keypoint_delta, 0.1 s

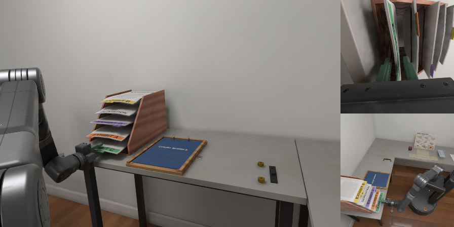R -354 383 987, 42 0 91, 0 -100 0, 26. Base. Camera 1209, -1 23 97, 100 6 0

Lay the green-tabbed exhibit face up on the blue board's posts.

R500500500500474499500526499 B500500500
